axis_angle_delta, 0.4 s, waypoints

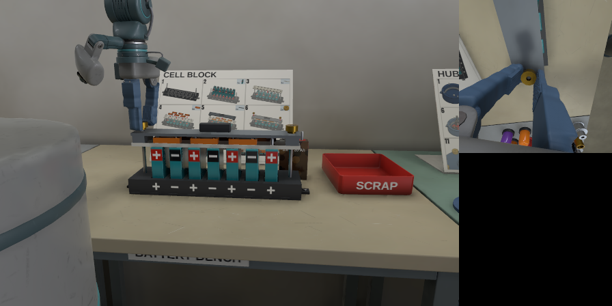R 475 -162 952, -1 0 -100, -78 63 0, 24. Base. Camera -311 -275 1079, 96 -11 -25, -12 -99 -1

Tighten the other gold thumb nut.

position: 1.0 0.5 0.0; rotation: 0.00 0.00 -1.00 54.6; gripper: 0.0
base: 0.0 0.0 0.0
